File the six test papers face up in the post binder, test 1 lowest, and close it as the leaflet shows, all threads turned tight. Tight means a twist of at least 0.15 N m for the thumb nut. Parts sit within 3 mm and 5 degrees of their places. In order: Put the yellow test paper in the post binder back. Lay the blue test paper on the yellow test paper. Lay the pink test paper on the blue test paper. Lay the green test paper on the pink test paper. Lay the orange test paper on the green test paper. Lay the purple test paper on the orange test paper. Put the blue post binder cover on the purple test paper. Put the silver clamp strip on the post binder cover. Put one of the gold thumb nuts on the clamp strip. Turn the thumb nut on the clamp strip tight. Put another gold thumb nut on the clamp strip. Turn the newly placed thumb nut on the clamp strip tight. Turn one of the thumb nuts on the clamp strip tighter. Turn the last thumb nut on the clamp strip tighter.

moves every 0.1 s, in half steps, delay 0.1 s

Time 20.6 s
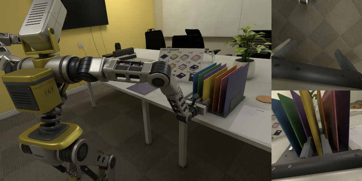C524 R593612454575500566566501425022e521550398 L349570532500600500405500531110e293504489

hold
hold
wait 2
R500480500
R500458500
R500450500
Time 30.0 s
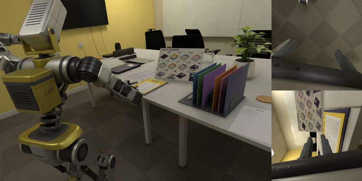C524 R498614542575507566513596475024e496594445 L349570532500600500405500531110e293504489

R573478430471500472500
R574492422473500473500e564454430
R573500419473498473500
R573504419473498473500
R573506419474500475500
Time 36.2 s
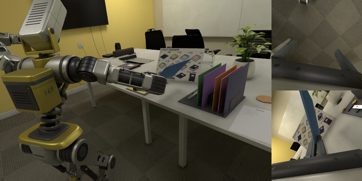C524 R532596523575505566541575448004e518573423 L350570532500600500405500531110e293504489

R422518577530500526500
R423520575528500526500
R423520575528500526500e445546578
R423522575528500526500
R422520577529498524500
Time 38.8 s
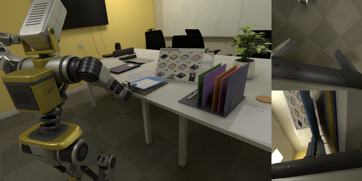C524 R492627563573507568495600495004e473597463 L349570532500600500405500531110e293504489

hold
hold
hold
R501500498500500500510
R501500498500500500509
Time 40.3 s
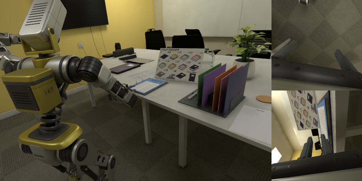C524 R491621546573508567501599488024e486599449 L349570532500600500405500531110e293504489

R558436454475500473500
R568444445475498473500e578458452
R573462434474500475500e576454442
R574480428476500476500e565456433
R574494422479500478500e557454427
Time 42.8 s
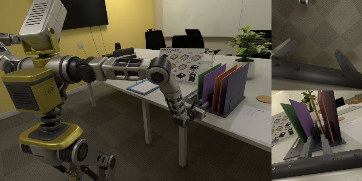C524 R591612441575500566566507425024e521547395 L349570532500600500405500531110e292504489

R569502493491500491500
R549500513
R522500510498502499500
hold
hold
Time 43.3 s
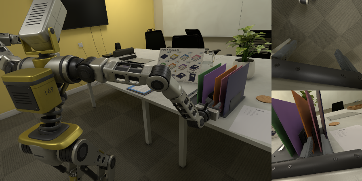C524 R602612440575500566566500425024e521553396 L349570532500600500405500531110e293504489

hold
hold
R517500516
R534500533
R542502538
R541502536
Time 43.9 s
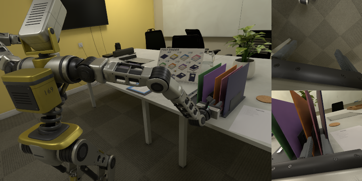C524 R607612445575500566566500425024e520558399 L349570532500600500405500531110e293504489

R537500534
R534500531
R520500518
hold
hold
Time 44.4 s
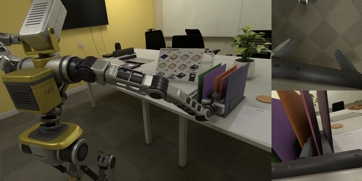C524 R615612452575500566566500425024e519566405 L350570532500600500405500531110e293504489

R500500500500502500476
hold
hold
hold
hold
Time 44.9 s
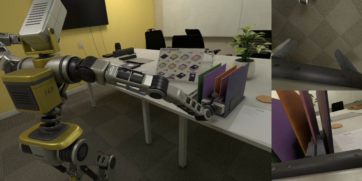C524 R615612452575500566566500425004e520566405 L349570532500600500405500531110e293504489

hold
R499466497
R497432497
R493404492
R488400488503500499500
R486398487
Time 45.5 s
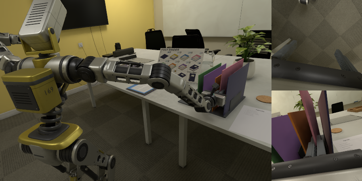C524 R613595451575501566566501425004e521546396 L350570532500600500405500531110e293504489

R486398487e486416463
R486398487
R487398485
R486400487
R487402490
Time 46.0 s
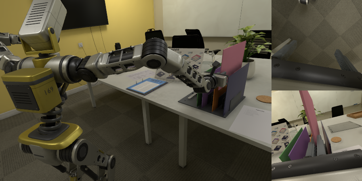C524 R609567447575501566566501425004e515523387 L350570532500600500405500531110e293504489

R489416491
R493438492
R495466496
hold
hold
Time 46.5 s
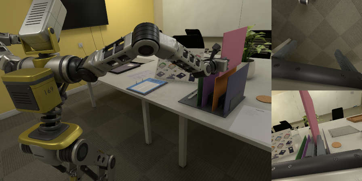C524 R607554446575501566566501425004e510515384 L350570532500600500405500531110e293504489

hold
R476498524506500505500
R451498550515500511500
R435498567519500515500
R428498573522500519500
R426498577522498519500
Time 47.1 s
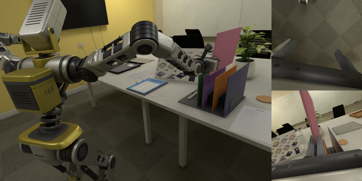C524 R596554457576502565564516425004e508512383 L349570532500600500405500531110e293504489

R426498577522498519500e502490514
R425500576522500519500
R425498576522500519500
R426498577522498519500
R426500577522498519500
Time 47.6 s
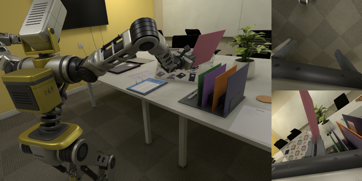C524 R575554478576503565558543431004e511512387 L349570532500600500405500531110e293504489

R426502577522498519500
R425506576522498519500
R425510576520500518500
R426518577520500518500
R430524574521498516500
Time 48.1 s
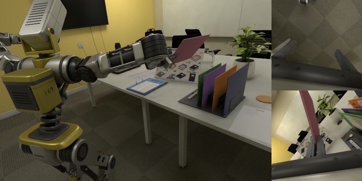C524 R555556498576505565547566441004e521534396 L349570532500600500405500531110e293504489

R432530568521498516500
R433536566521500516500
R434542569521500516500
R431550570519498517500
R433554566519498517500
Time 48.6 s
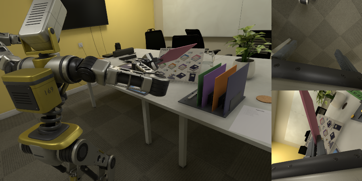C524 R537567517575505566534583455004e517574415 L350570532500600500405500531110e293504489

R434554565519498515500
R435556563518498514500
R437558564517498516500
R437558564519500517500
R437556564519500517500
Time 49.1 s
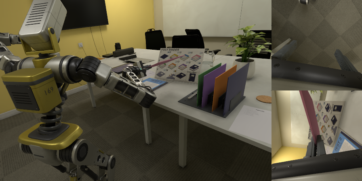C524 R519583535574506567519593470004e501594434 L350570532500600500405500531110e293504489

R437556564517498516500
R437556562518498514500
R437556562518500514500
R435556563517500516500
R438558560517500516500
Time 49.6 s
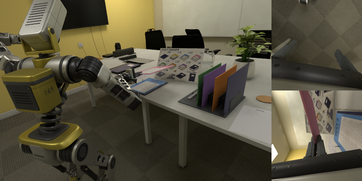C524 R502599553574506567504599486004e482602449 L350570532500600500405500531110e293504489

R450562548514498513500
R466566533509498509500
R483566519506500505500
R495558506
R500534500
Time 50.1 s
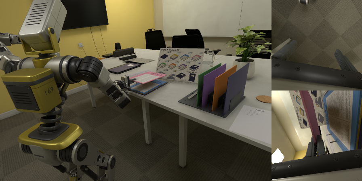C524 R492617563573507568494600496004e470602457 L349570532500600500405500531110e293504489

hold
hold
hold
hold
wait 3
R500502500501498498500
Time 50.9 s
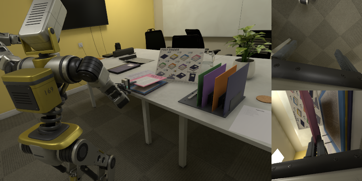C524 R492619562573507568494600496004e470602457 L349570532500600500405500531110e293504489

R499508502499498497500
R499510502
R499510502
R499512502
R500512500
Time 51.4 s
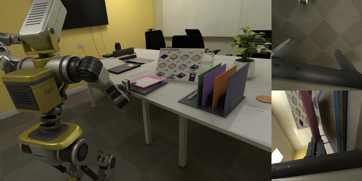C524 R492623563572507569495600495004e469602457 L349570532500600500405500531110e293504489

R500510500
R498512499
R498518499
R500524500
R500516500
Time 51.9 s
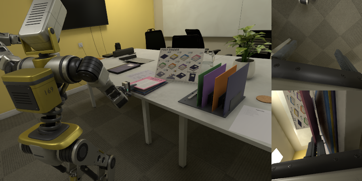C524 R491627563572507569495600495004e468602458 L349570532500600500405500531110e293504489

R500504500500498500500
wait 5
R498498499
hold
hold
hold
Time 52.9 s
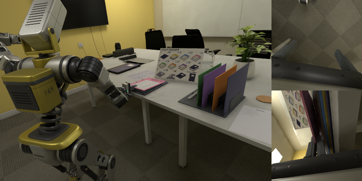C524 R491628563572508569494600495004e468602458 L349570532500600500405500531110e293504489

R500500500500500500510
R500500500500500500509
hold
hold
R496498489
R489498466e518514471
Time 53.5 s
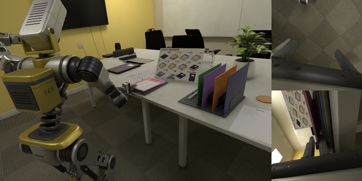C524 R491628563572508569494600495013e468603457 L349570532500600500405500531110e293504489

R483498449
R482496446
R490486449497500497511
R503472453493500490500
R521456457487500485500
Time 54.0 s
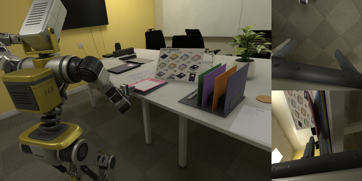C524 R488625550572508569496600493024e475607444 L349570532500600500405500531110e293504489

R541440462479502479500
R553436460476502474500
R558446454475500473500
R567460444473500473500e571472449
R571474435473500473500e573464440
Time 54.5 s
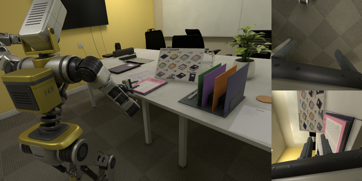C524 R501610537573507568517594472024e491603433 L349570532500600500405500531110e293504489

R572488427475500473500
R573498425476500476500
R574504423476500476500
R574506423476500476500
R572506423478500477500
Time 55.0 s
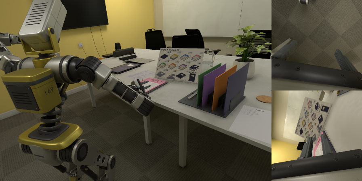C524 R521608517574506567539578450024e508589413 L349570532500600500405500531110e292504489

R571506424478500477500
R572506423476500476500
R572506423476500476500
R572506423476500476500
R572506423476502476500
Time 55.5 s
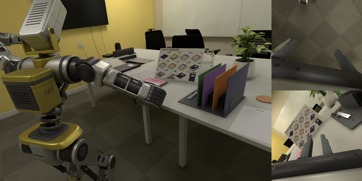C524 R540610496575504567555554436024e517568399 L349570532500600500405500531110e292504489

R572506423476502476500
R574506423476500476500
R572506423476500476500
R572506423476500476500
R574506428478500477500
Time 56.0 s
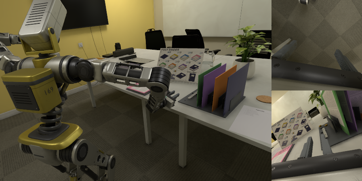C524 R560611474575502566564523427024e521550396 L349570532500600500405500531110e293504489

R576506438479500479500
R573506460481502483500
R565502496490502489500
R545502511495502496500
R520500509
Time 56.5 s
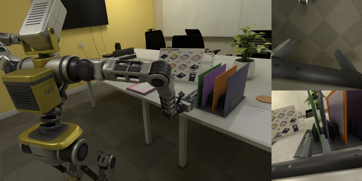C524 R580612465575500566566501425024e521551396 L349570532500600500405500531110e293504489

hold
R500500500500500500500
R500500500
hold
R507500508
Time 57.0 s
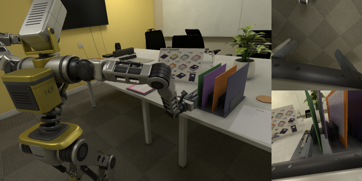C524 R581612465575500566566501425024e521551396 L349570532500600500405500531110e293504489

R525500522
R538500532
R540500533
R537500534
R536500532
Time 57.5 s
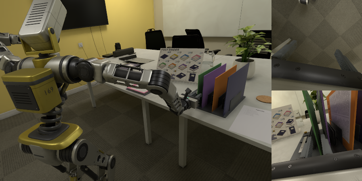C524 R590612473575500566566501425024e520559397 L349570532500600500405500531110e293504489

R527500523498500499500
hold
R501500503
hold
R500500500500500500476
hold
